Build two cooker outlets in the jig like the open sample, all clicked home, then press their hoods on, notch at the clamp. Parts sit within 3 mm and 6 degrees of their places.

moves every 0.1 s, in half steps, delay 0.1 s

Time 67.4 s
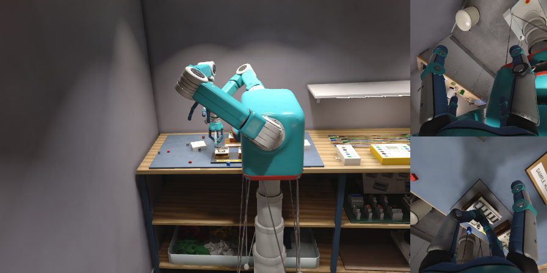C522 R504691697502600499599498490004t500492621i575500622m500509623r424500621e555600732 L494613577494587450510550586126t500573623i573500623m500427623r427500623e485565533

R502522500
R502520500
R502516500t500532470m500457445
R500512500
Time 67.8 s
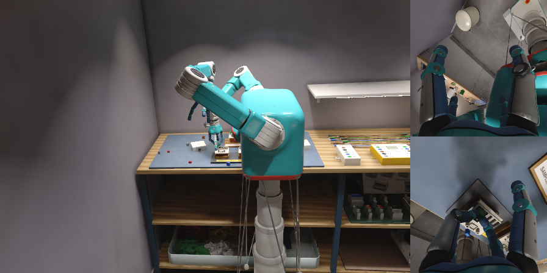C522 R505696697507600498599493490004t500492621i575500622m500509623r424500621e551603732 L494613577494587450510550586126t500573623i573500623m500427623r427500623e485565533

R500510500
R502506500
hold
hold
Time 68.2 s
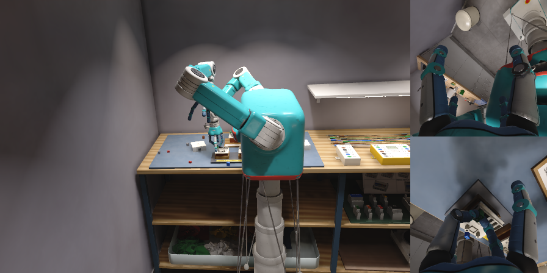C522 R504697697506600499599494490004t500492621i575500622m500509623r424500621e550604733 L494613577494587450510550586126t500573623i573500623m500427623r427500623e485565533

R502510500
R504518501
R506524501
R506528501t500532469m500457447
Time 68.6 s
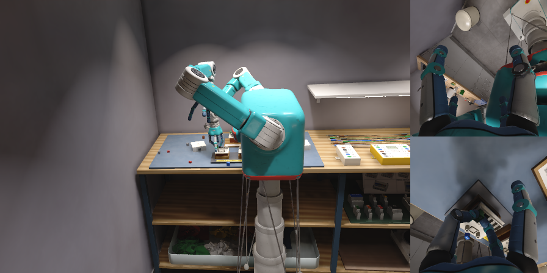C522 R504698697506600499599494490004t500492621i575500622m500510622r424500621e550604733 L494613577494587450510550586126t500573623i573500623m500427623r427500623e485565533

R506526501
R506524501
R504512501
R504502499
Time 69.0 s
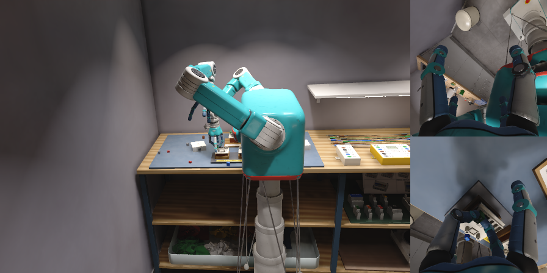C522 R504698697506600499599494490004t500493620i575500622m500510622r424500621e550605733 L495613577494587450510550586126t500573623i573500623m500427623r427500623e485565533

R502496498
R502494500
R502494500
hold
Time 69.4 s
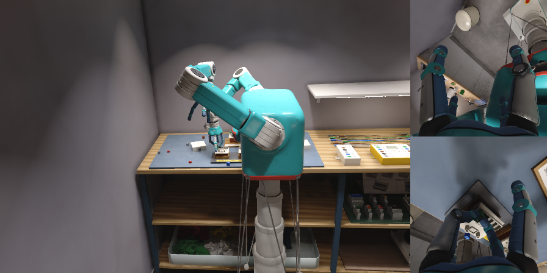C522 R504698697507600498599493490004t500493621i575500622m500510622r424500621e550604733 L494613577494587450510550586126t500573623i573500623m500427623r427500623e485565533

hold
hold
R502500498t500518487m500470478
R502502498t500499500m500499500
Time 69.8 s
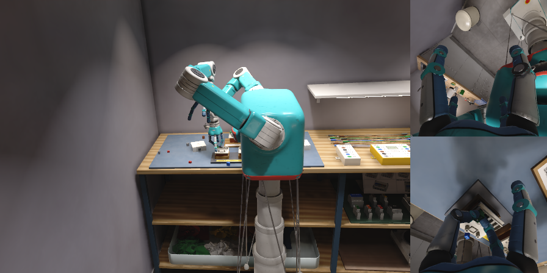C522 R504697697506600499599493490004t500493620i575500622m500510623r424500622e550604733 L494613577494587450510550586126t500573623i573500623m500427623r427500623e485565533

Rt500499500m500501500
Rt500498500m500502500
Rt500498499m500502499
hold
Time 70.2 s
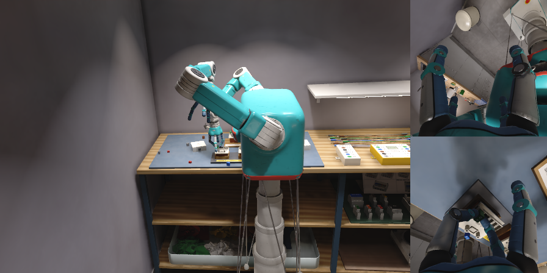C522 R504698697506600499599494490010t500490621i575500622m500513623r424500621e550604733 L494613577494587450510550586126t500573623i573500623m500427623r427500623e485565533

hold
R500496500
R497478504500502500500t500500501i505500498m500502501r495500498
R490458510500508500500t500497502i512500494m500503501r488500494
R465458534502520502500r488500493
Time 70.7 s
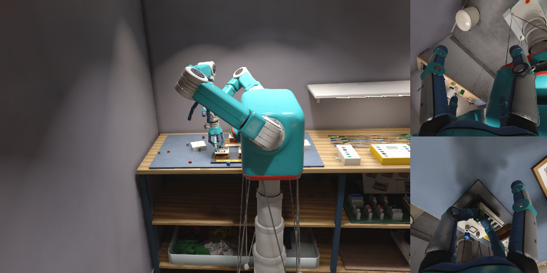C522 R504696697507600498599493489012t500489621i576500622m500514623r424500621e551604733 L494613577494587450510550586126t500573623i573500623m500427623r427500623e485565533

R437470564502534502500t500496501i508500495m500502500r489500493
R420490581502548502500t500497501i505500497r491500493
R413506584502556502500t500497501i508500493m500501500r492500494
R411514583504560503500r494500495
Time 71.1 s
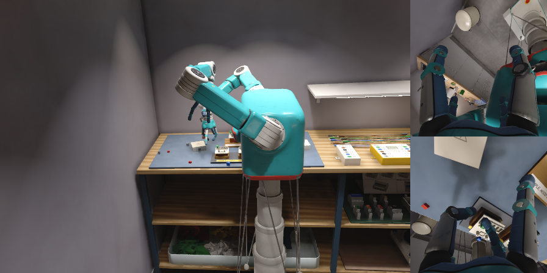C522 R493690709505600498594495466018t500485622i587500616m500516623r410500614e550602732 L494613577494587450510550586126t500573623i573500623m500427623r427500623e485565533

R413516586504564503500i507500494e441530489
R415516586504562503500i505500496r498500498e436528484
R413516586506558503500e431538479
R418514580506550503500
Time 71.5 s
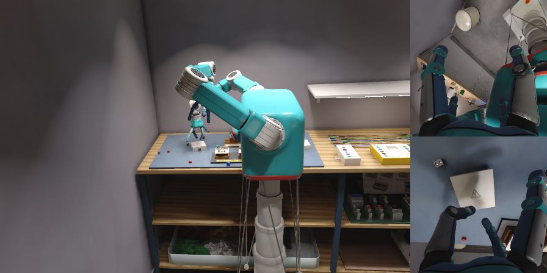C522 R474694728502600498569497427021t500483623i595500610m500517623r405500609e537609730 L494613577494587450510550586126t500573623i573500623m500427623r427500623e485565533

R430514572504540503500
R447508555504528503500
R464504538504516501500
R484500519502506500500
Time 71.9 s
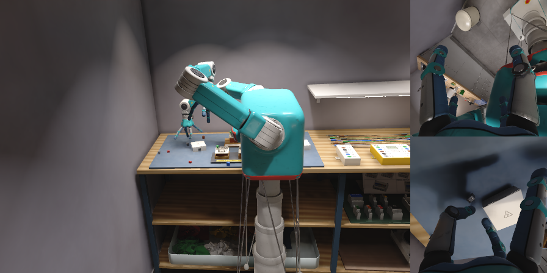C522 R458698743501600499543499410021t500483623i596500608m500517623r404500608e523618724 L494613577494587450510550586126t500573623i573500623m500427623r427500623e485565533

R497498506
hold
hold
R501512504502502502500
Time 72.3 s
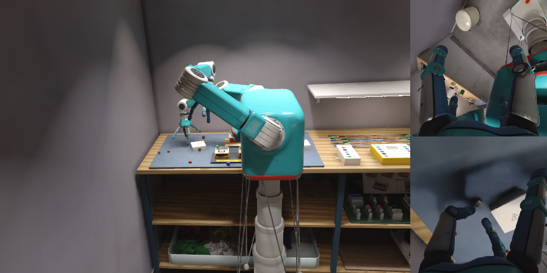C522 R456698746501600500541499409021t500483623i596500608m500517623r404500608e520620722 L494613577494587450510550586126t500573623i573500623m500427623r427500623e485565533

R499530506
R501542504500502500500
R502542500500502500500
R502534500
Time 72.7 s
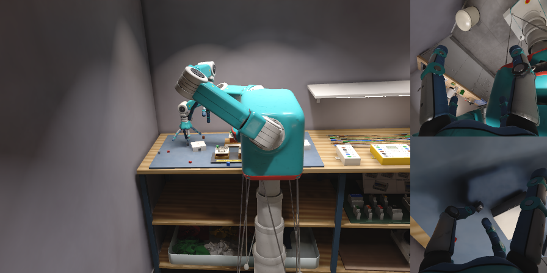C522 R456704747500600500540500408021t500483623i596500608m500517623r404500608e519624721 L494613577494587450510550586126t500573623i573500623m500427623r427500623e485565533

R502524498t500504500m500496500
R502510500t500505500m500495500
R500504500t500505500m500495500
Rt500505500m500495500
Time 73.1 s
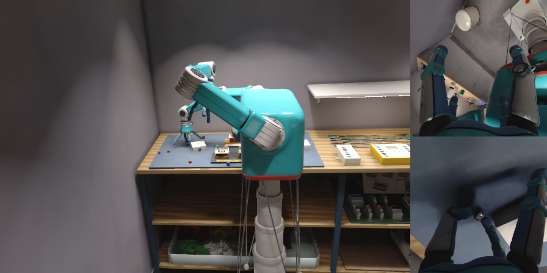C522 R456710747500600500539500408016t500486623i596500608m500515623r404500608e517628719 L494613577494587450510550586126t500573623i573500623m500427623r427500623e485565533

Rt500505500m500495500
Rt500505500m500494500
Rt500508495m500487493r501500501
R502494498t500522483i497500502m500468473r503500502
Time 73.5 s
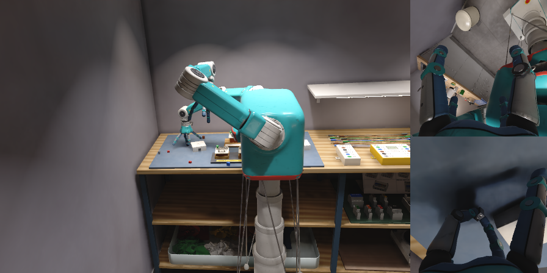C522 R456710747500600500539500408009t500490624i596500608m500512624r404500608e517628719 L494613577494587450510550586126t500573623i573500623m500427623r427500623e485565533

R504476499500498500500t500532468i495500504m500458449r504500504
R507452497500494500500t500534465i495500504m500458445r505500504
R524432480500484500500t500534466i495500504m500458446r505500504
R548424462500476500500t500533468i495500504r505500504
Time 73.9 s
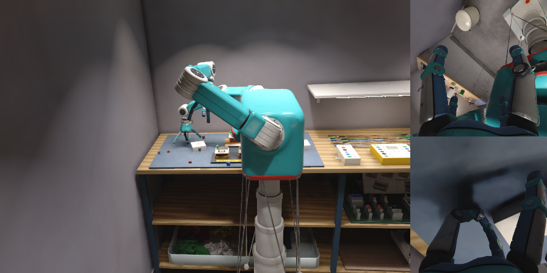C522 R456705746500600501541500409004t500492622i592500612m500509623r407500611e519625721 L494613577494587450510550586126t500573623i573500623m500427623r427500623e485565533

R569438446500466500500i495500504m500457446r506500504
R584460430498458500500i494500504r506500504
R594474422498450500500
R596482418498446500500i494500504r506500503
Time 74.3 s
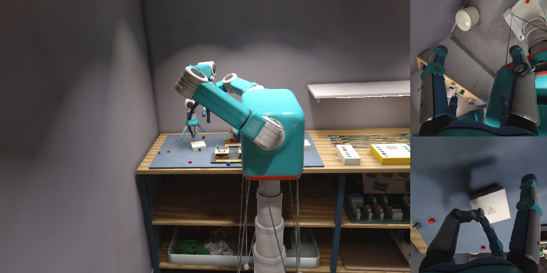C522 R470693735500600501562501421004t500492621i587500616m500509623r414500616e536610730 L494613577494587450510550586126t500573623i573500623m500427623r427500623e485565533

R599484417498446500500i494500503r506500503
R599486417498444500500i495500503r506500503
R596486418498446500500r505500503
R599486417498450498500t500532469i497500501r504500502
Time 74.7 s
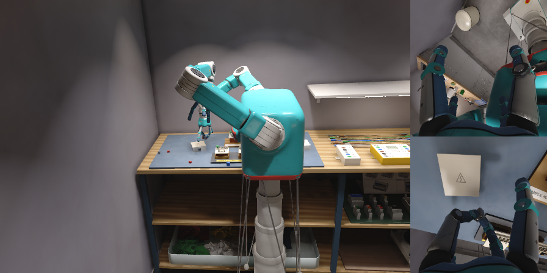C522 R490690718499600501588501452004t500492621i580500620m500509623r420500619e552602732 L494613577494587450510550586126t500573623i573500623m500427623r427500623e485565533

R594490422498456498500
R586496429498464500500
R567506445498476500500i498500501r501500501
R541514465500486500500
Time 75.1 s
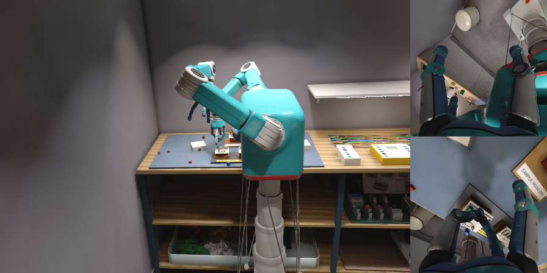C522 R510688701499600501599501484004t500492621i577500621m500509623r424500621e563596732 L494613577494587450510550586126t500573623i573500623m500427623r427500623e485565533

R519514483500492498500
hold
hold
hold
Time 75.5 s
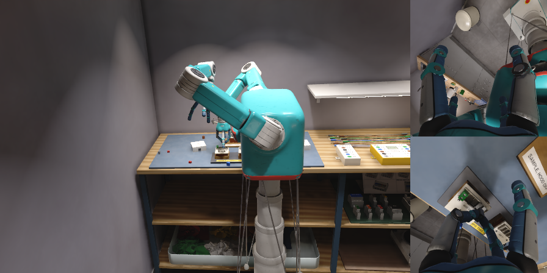C522 R515691696500600501600500491004t500492621i576500622m500509623r424500622e563597732 L494613577494587450510550586126t500573623i573500623m500427623r427500623e485565533

R500502500499502494500
R498508500498502489500
R498516500498500491500
R502520500
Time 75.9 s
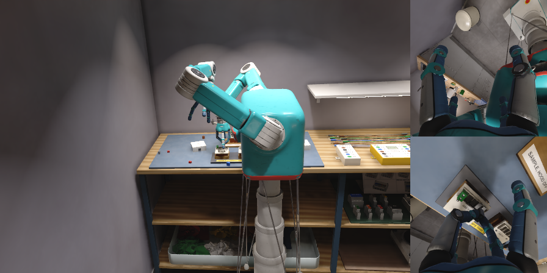C522 R515692696504600500599496490004t500492621i575500622m500509623r424500622e561598732 L494613577494587450510550586126t500573623i573500623m500427623r427500623e485565533

R502520498
R502516498
R500512500m500457445
R500510500
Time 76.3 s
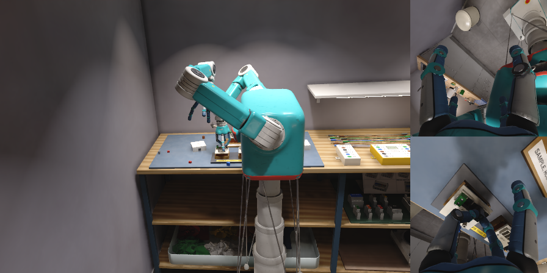C522 R515697696506600499599494490004t500492621i575500622m500509623r424500622e558601733 L494613577494587450510550586126t500573623i573500623m500427623r427500623e485565533

R500506500
hold
hold
hold
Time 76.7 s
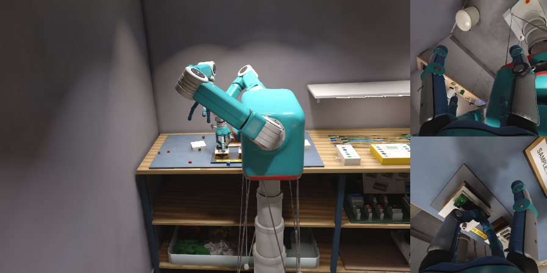C522 R515698696506600499599494490004t500492621i575500622m500510623r424500622e557602733 L494613577494587450510550586126t500573623i573500623m500427623r427500623e485565533

R502512500
R504518503
R506524503e488508500
R506530503
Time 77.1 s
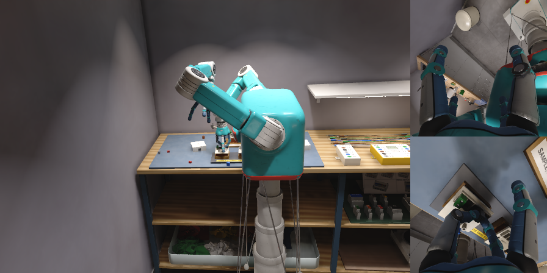C522 R515698696505600499599495491004t500493621i575500622m500510622r424500622e557602733 L495613577494587450510550586126t500573623i573500623m500427623r427500623e485565533

Rm500457447
R506524503
R504514503
R502502500
